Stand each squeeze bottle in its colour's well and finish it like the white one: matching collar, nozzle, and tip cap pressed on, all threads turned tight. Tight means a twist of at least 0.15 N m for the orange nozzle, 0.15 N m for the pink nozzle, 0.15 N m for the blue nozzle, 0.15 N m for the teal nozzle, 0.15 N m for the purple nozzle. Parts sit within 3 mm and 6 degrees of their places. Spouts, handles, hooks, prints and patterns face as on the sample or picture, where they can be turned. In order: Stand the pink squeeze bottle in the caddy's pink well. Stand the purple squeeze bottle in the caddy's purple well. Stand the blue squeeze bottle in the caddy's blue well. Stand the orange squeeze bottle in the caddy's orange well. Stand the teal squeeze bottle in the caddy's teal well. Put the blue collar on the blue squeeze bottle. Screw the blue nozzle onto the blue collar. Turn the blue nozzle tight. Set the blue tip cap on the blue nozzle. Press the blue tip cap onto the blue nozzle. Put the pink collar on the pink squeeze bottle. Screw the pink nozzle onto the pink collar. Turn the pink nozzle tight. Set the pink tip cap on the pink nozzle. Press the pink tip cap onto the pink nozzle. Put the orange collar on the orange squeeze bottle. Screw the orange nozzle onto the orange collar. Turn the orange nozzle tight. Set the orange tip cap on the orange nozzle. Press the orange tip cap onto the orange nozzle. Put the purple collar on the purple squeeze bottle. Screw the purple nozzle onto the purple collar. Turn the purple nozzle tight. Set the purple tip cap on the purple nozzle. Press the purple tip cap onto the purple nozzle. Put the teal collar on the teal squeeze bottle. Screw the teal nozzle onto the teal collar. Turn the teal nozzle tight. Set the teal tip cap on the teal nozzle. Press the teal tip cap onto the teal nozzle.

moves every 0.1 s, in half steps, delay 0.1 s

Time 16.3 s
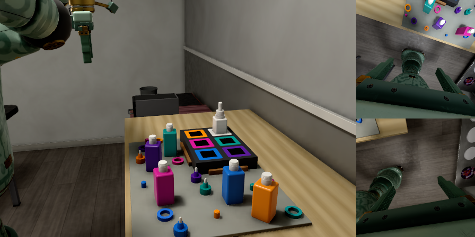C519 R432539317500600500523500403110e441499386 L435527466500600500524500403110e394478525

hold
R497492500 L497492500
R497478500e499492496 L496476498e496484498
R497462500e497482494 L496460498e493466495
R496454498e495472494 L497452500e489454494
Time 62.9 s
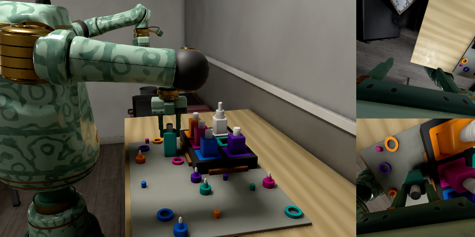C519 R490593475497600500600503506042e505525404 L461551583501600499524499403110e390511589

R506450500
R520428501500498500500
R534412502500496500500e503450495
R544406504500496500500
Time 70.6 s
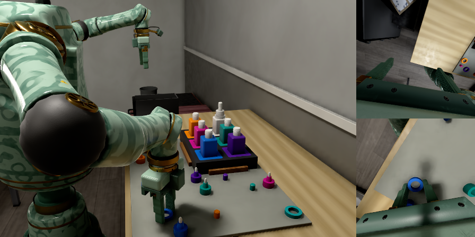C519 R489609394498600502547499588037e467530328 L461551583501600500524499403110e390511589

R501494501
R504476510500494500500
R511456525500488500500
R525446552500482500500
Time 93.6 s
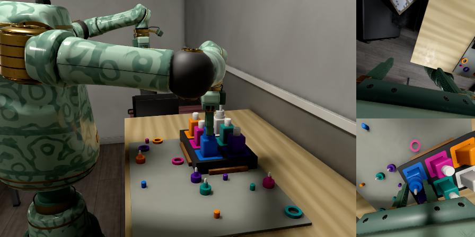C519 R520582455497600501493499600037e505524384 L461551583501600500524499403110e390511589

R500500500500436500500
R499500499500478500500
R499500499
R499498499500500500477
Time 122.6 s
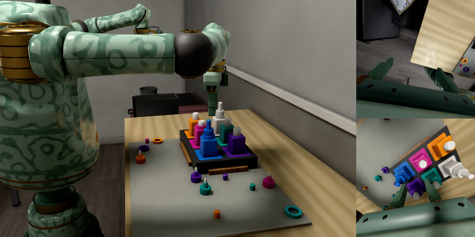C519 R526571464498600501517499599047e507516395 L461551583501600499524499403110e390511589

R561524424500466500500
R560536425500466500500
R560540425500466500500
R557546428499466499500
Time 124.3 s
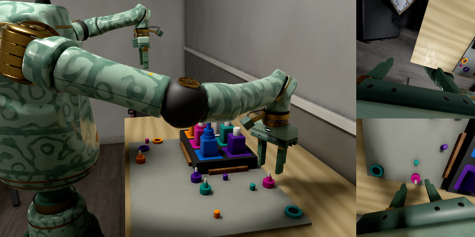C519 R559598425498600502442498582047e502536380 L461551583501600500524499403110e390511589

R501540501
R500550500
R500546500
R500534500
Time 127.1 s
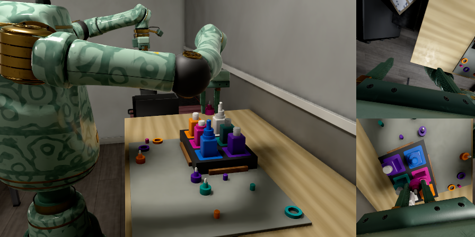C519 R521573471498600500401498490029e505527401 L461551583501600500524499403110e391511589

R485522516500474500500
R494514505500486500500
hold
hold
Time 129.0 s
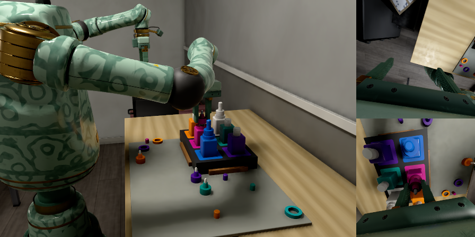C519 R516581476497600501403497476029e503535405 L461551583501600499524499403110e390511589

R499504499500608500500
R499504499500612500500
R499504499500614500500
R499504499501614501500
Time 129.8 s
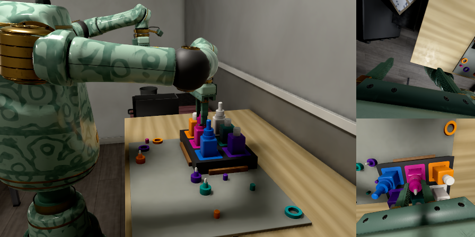C519 R516582476498600501481498598029e505524403 L461551583501600500524499403110e391511589

R499504501501612501500
R499504501501614501500
R499504501500612500500
R499504501500612500500
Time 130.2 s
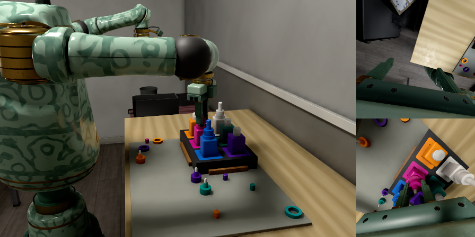C519 R517582476498600501560500580029e506518403 L461551582501600500524499403110e391511589

R499504501501614501500
R499504501501614501500
R499504501500612500500
R499504501500612500500
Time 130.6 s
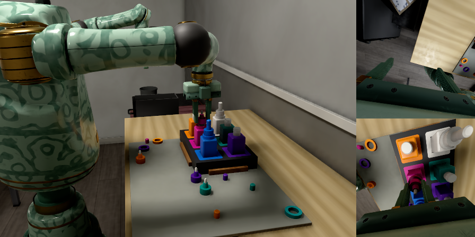C519 R517582476498600501600502510029e506512405 L461551582501600500524499403110e391511589

R500504500500612500500
R500504500501612501500
R500504500503614500500
R500504500500614500500
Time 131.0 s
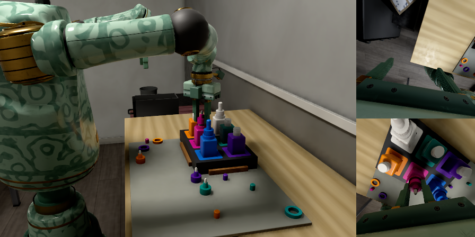C519 R517582476498600500581501442029e505506407 L461551583501600500524499403110e390511589

R500504500500612500500e491462516
R500504500500612500500
R500504500500614500500
R500504500500614500500
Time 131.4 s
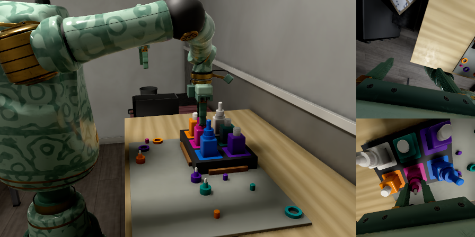C519 R517582476498600500501500400029e503498410 L461551583501600500524499403110e390511589

R501504499501614501500e495486510
R499502499500604500500
R499502499500566500500
R499502499500524500500
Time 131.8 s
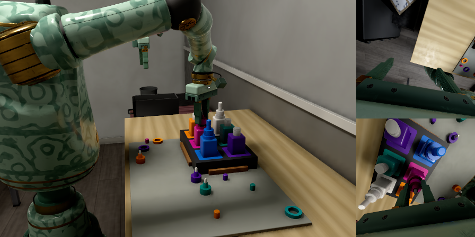C519 R517582476498600500431498428029e502494413 L461551583501600500524499403110e390511589

hold
hold
R501502499501500501510
R500502500500500500508
R499502499500500500500
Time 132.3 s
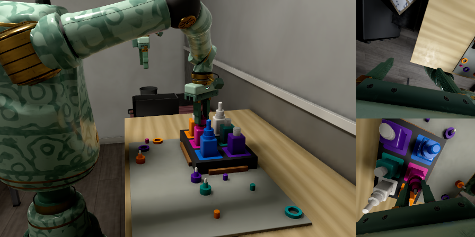C519 R517583476498600500427498431038e501493413 L461551583501600499524499403110e390511589

hold
R499498499500492500500
R500498500500454500500
R500498500501412499500
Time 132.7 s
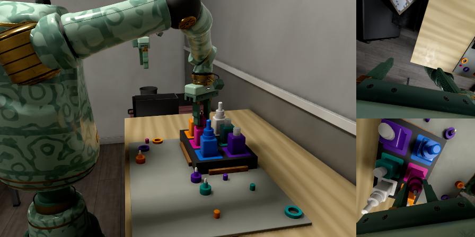C519 R517583475498600500429498430037e501493413 L461551583501600499524499403110e390511589

R501500499501394499500
R501500499499390499500
R500500500499388499500
R497498500500388500500
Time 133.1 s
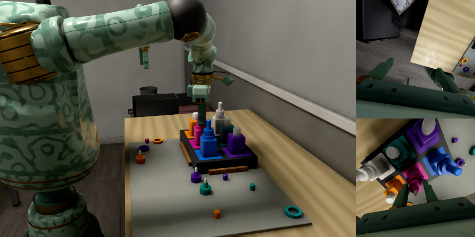C519 R517583475499600500494500400037e504500409 L461551583501600500524499403110e390511589

R499498499499390501500
R500500500500390500500
R500500500500390500500
R499500499499388499500
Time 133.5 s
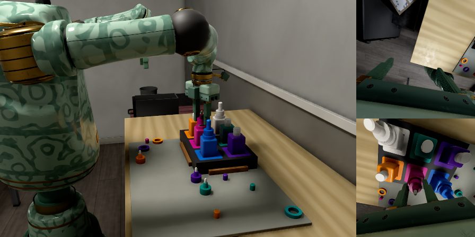C519 R517582476498600501569502428037e505507406 L461551583501600499524499403110e390511589

R499500499499388499500
R500498500500388500500
R500498500500388500500
R500500500500390500500
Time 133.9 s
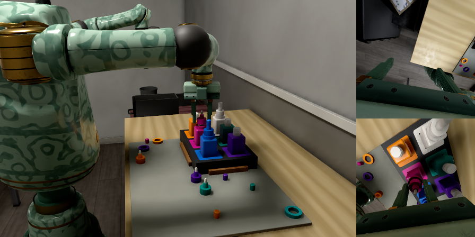C519 R517582476498600501600502503037e506514404 L461551583501600499524499403110e390511589

R497500500500390500500
R499498499500388500500
R499498499499388499500
R500500500499390499500
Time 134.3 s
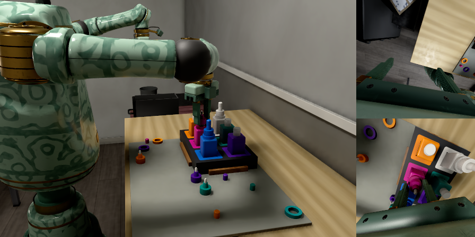C519 R516582476497600502565500576037e506521403 L461551583501600499524499403110e390511589

R499500501500390500500
R499500501500390500500
R499500499500388500500
R499498499500396500500
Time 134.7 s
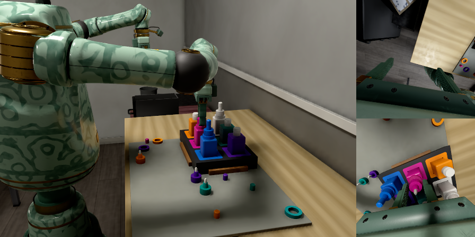C519 R516582476497600501488499599037e505527404 L461551583501600499524499403110e390511589

R499498499500434500500
hold
hold
R500500500500500500477
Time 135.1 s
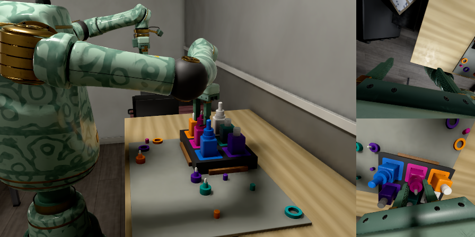C519 R516582476497600501441498581037e504530404 L461551583501600499524499403110e390511589

hold
hold
hold
R499500499501508499500
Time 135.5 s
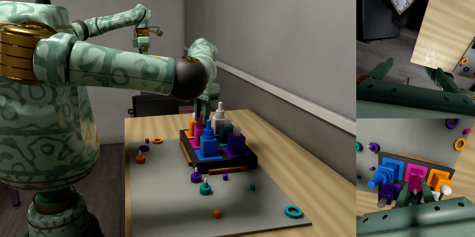C519 R516582476497600501441498581029e504530404 L461551583501600500524499403110e390511589

R500500500501546499500
R500500500501588501500
R500500500501608501500
R499500501501612499500
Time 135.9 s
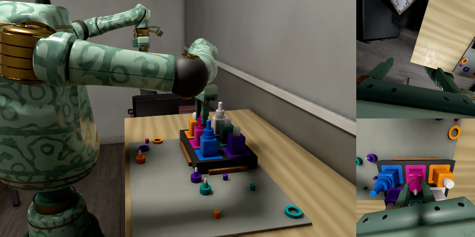C519 R516582476497600501471498596029e505528404 L461551583501600500524499403110e390511589

R499500501500612500500
R500500500500610500500
R500500500501612499500
R500500500501612499500
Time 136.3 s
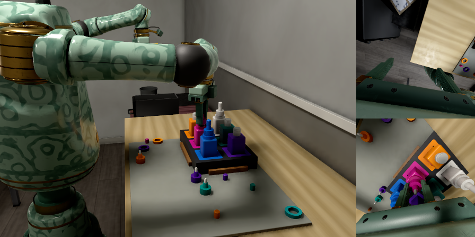C519 R516582476497600501552501586029e506521404 L461551583501600500524499403110e390511589

R501500499501610499500
R501500499500610500500
R501500499499612499500
R500500500499612499500e498462510
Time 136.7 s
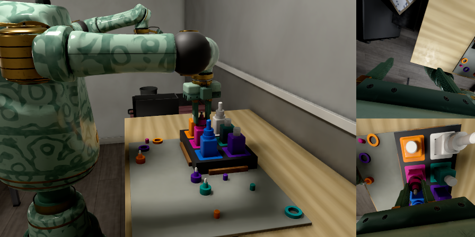C519 R516582476497600501598502520029e506516404 L461551583501600500524499403110e390511589

R501500499500610497500
R501500499500610497500
R501500499499612499500
R501500499499612499500
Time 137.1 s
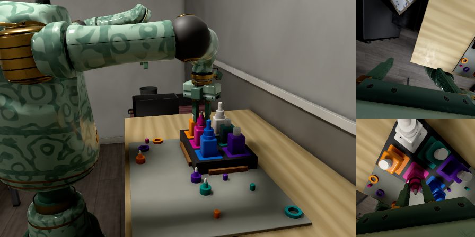C519 R516583476498600501581502441029e506508405 L461551583501600500524499403110e390511589

R501500499499610499500
R501500499500612500500
R500500500500612500500
R499500499500612500500e489460521
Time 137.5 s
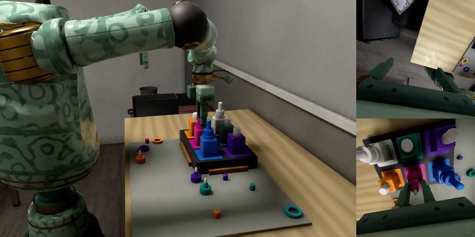C519 R517583476498600501510501401029e504502408 L461551583501600500524499403110e390511589

R499500499500610500500
R499500501500602500500
R499500501500564500500
R500500500500524500500
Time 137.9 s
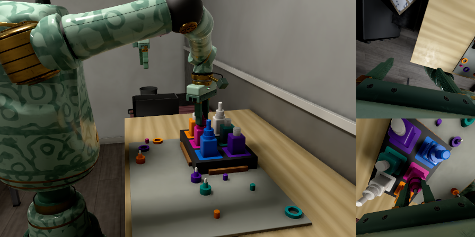C519 R517583476498600501435499424029e502494412 L461551583501600500524499403110e390511589

hold
hold
R499500499500500500510
R499500499500500500508
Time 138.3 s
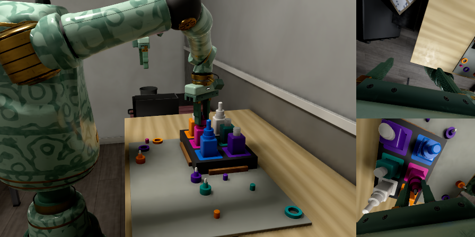C519 R517583476498600500427499431029e502494412 L461551583501600500524499403110e390511589

R500500500500492500500
R500498500500454500500
R499498499500412500500
R499500499500392500500
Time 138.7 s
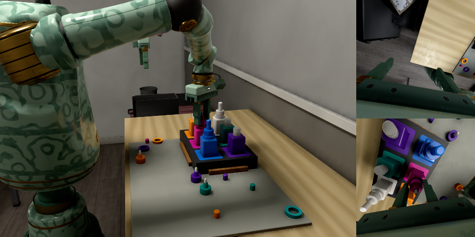C519 R517583476498600500438499422037e502495412 L461551583501600499524499403110e390511589

R500500500499388499500
R500500500499388499500
R500500500500388500500
R500500500500390500500
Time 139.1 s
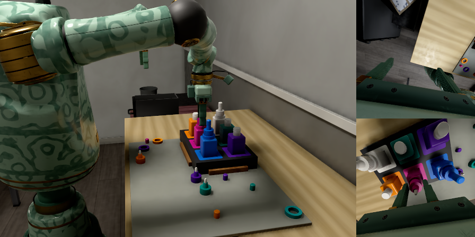C519 R517583476499600500515500401037e504502408 L461551583501600499524499403110e390511589

R499498499500390500500
R499498499500388500500
R500500500500388500500e502524490
R500500500499388499500
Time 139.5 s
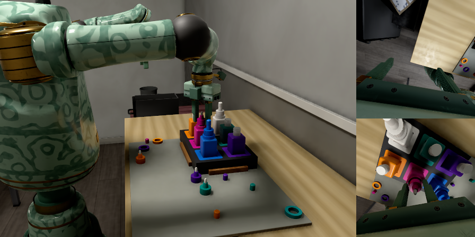C519 R517583476498600501583502444037e506510405 L461551583501600499524499403110e390511589

R500500500499390499500
R499500499500390500500
R499500499500390500500
R497500500500388500500
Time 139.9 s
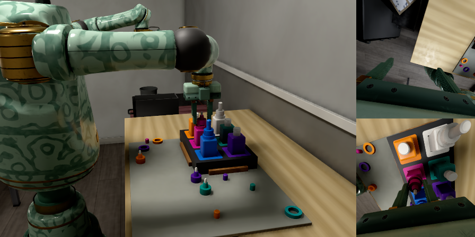C519 R517583476498600501597501524037e506515404 L461551583501600499524499403110e390511589

R499498501500388500500
R500498500500388500500
R499500499500388500500
R499500499500390500500
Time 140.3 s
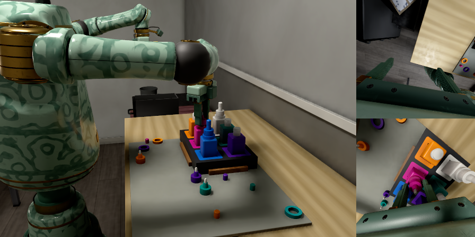C519 R516582476497600502556500583037e506522403 L461551583501600499524499403110e390511589

R500500500501390499500
R499500501501390499500
R497500500499398499500
R499498499499436499500
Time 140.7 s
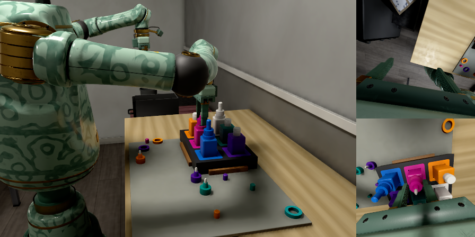C519 R516583476497600502467497594037e505528403 L461551583501600499524499403110e390511589

R500498500500476500500
hold
R500500500500500500477
hold
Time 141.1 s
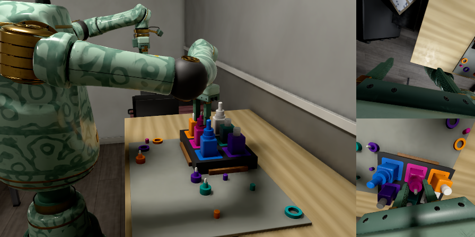C519 R516582476497600501441497581037e504530404 L461551583501600500524499403110e390511589

hold
hold
R499500499500508500500
R499500499500546500500
